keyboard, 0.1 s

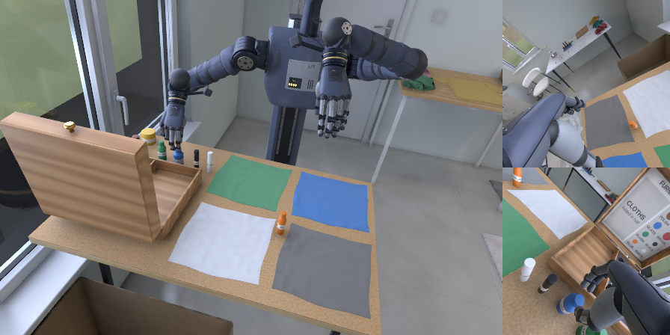R -197 649 1022, 0 100 0, -8 0 -100, 32, tips 15 25 124, 23 72 125, 6 72 125, -10 40 65, -21 39 59. L 215 394 783, 0 100 0, 4 0 100, 96, tips 15 12 123, 21 -106 124, 4 -106 125, -13 -107 122, -28 -104 102. Base. Camera 1569, 5 58 81, 100 -9 0

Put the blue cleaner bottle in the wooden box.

R> f6 z5
